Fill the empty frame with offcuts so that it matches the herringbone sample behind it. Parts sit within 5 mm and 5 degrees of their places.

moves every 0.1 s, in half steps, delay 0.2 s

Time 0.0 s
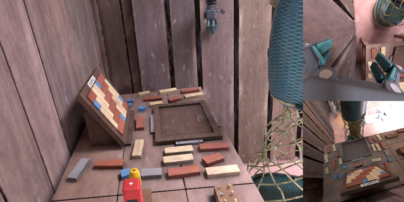C525 R591576667500600501465500406112e593447570

hold
B500500502
B500500507
B500500514
B500500521
R497498497 B500500527
B500500533
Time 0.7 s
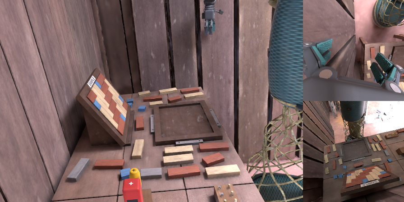C525 R586576664500600500468500405112e591447568

R499500498 B500500540
B500500546
B500500552
R499498498 B500500557
B500500562
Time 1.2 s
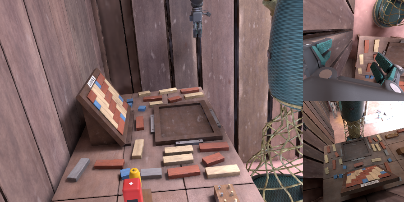C525 R563576650500600500483500402112e583447556

R499500498 B500500566
R499500498 B500500570
B500500574
R499498498 B500500577
B500500579
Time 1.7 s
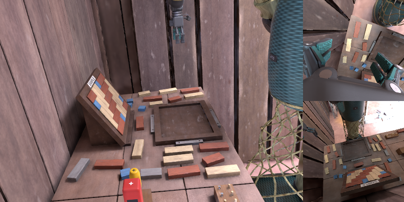C525 R528576618500600500508500400112e571447534

B500500581
B500500582
B500500583
B500500583
B500500583
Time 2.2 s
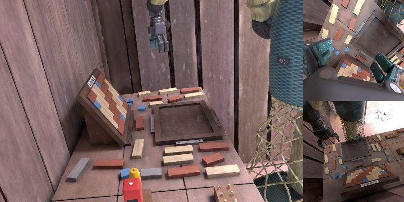C525 R499576569500600500538500407112e566447502

B500500582
B500500580
B500500578
B500500576
B500500572
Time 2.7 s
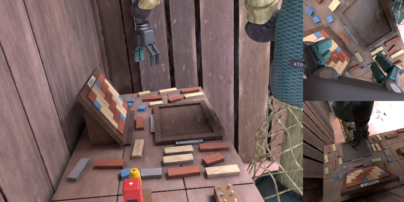C525 R486576513500600500565500424112e570448470

B500500568
B500500564
B500500560
B500500555
R501500502 B500500549
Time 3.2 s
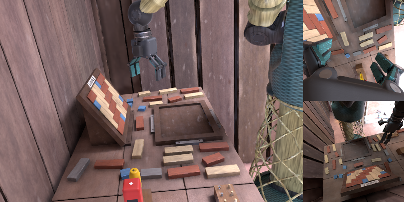C525 R489576464500600500582500443112e582448444

B500500544
B500500538
R501498502 B500500531
B500500524
B500500518
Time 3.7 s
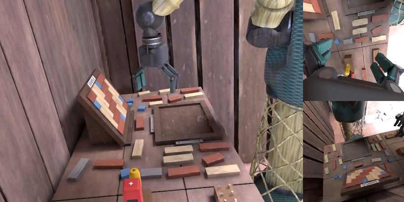C525 R498576434499600500591500458112e594447429

R499500503 B500500511
B501500504
B508500501
B521500500
B535500499
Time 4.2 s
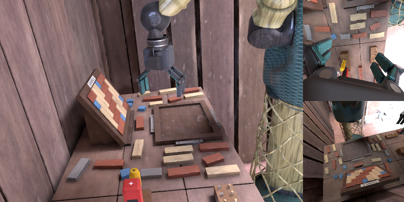C525 R501576426499600500593500463112e598447425

B546500500
B552500500
B553500500
B550500500
B543500500
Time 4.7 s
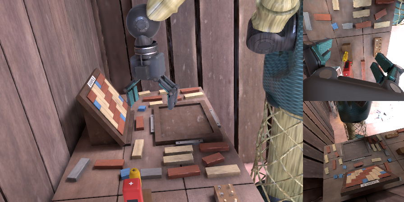C525 R492576404500600500593500463112e590447406

B532500500
B518500500
B506500498
B500500493
B499500486
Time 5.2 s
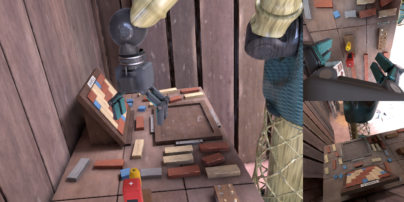C525 R485576388500600500593500463112e583447388

B500500478
R498502501 B500500470
B499500464
B499500457
R501498502 B500500451
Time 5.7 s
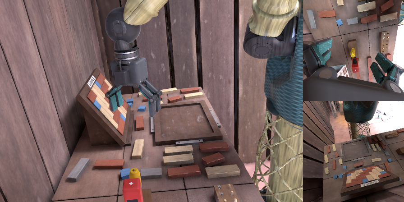C525 R480576402500600500590500455112e578447392

B500500445
R500500500 B500500440
R501498504 B500500435
B500500430
B500500427
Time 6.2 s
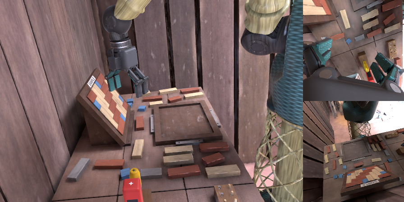C525 R472576440500600500579500438112e566447409

B500500424
B500500421
R503500501 B500500419
B500500418
B500500418
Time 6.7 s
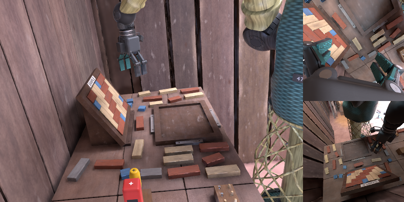C525 R473576494499600500557500418112e554447436

B500500418
B500500418
B500500420
B500500422
B500500425
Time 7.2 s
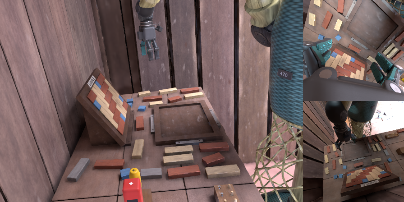C525 R492576549499600500529500404112e551447469

B500500429
B500500432
R499498498 B500500437
B500500442
B500500448
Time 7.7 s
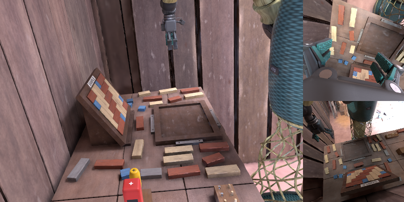C525 R522576590499600500502500400112e557447498

B500500454
B500500460
B500500466
R499500496 B500500473
B500500481
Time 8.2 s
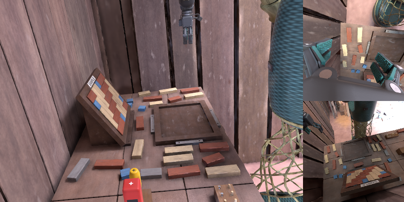C525 R547576612499600500484500401112e565447516

B500500488
R497498497
hold
hold
hold
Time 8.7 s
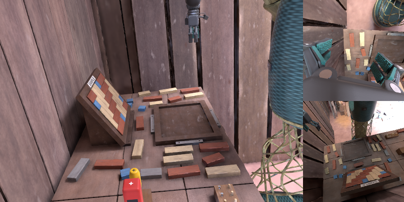C525 R554576617499600500478500402112e569447521

hold
hold
R497502499
R496506500501498502500
R490514502501494504500
R486520503500492504500
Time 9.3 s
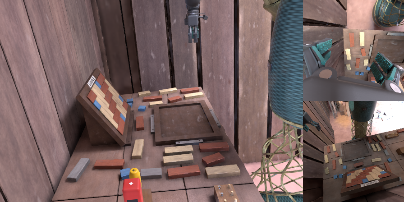C525 R554576617499600501479500402112e568447521

R481528505500492506500
R476536505503490507500
R472542505503486507500
R469546504504484509500
R465550503504484511500
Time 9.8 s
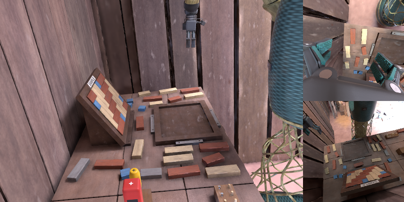C525 R548584618494600502487501401112e568448527

R462554502504484511500
R460558501505484513500
R458560497507484512500
R459560495507484512500
R458560493509482512500e512512575
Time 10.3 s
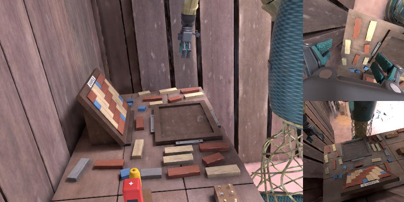C525 R538599619484599504503504400112e568450541

R458558493509484512500e513514577
R459558488511486511500e517516581
R462554485510486509500e520518584
R467552483511486506500e523522586
R471548481510488503500e526524587
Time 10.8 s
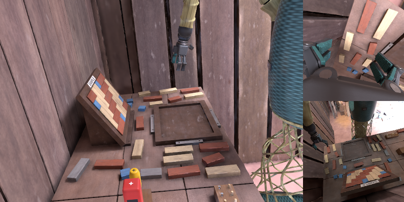C525 R526616617474596509517514402112e570454561

R472544479509492501500e528528588
R472536479507494502500e530530587
R475532475506498498500e534532586
R477524475503500497500e536534585
R483520472502500495500e533536579
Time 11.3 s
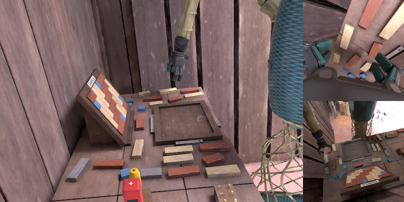C525 R518628612472595515525522406112e575462582

R485516474502500493500e533538573
R490512474499500492500e533538567
R495506472496500491500e532536560
R497500471496500489500e532536558
R500498472496498489500e532538554
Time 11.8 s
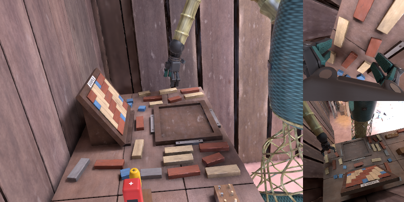C525 R514633605479596516526521406112e584472602

R502494473493498488500e532536550
R505492474491498488500e531534546
R506490476491498488500e529532542
R508488477492496490500e527532537
R507486480492496490500e526528533
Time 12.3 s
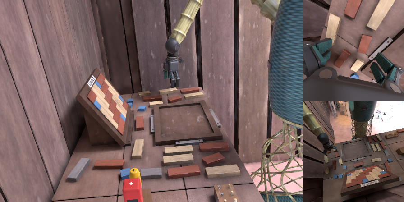C525 R515632598490599510529512405112e592481616

R506486483493498492500e522524528
R505488485493498492500e520522524
R506490487493496494500e516518518
R505492490494498496500e511514513
R503492492497498497500e508510510
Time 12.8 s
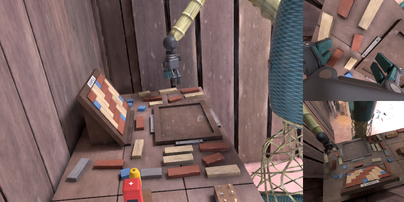C525 R516628593498600502533503406112e599488624

R502494495e505508507
R501498497499500498500e503504503
hold
hold
hold
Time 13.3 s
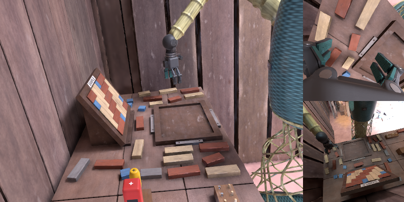C525 R517627592500600500534500406112e601491626

R499510498
R499526498500500500484
R502548499
R504564499500500500470e468530500
R504564499e468532500
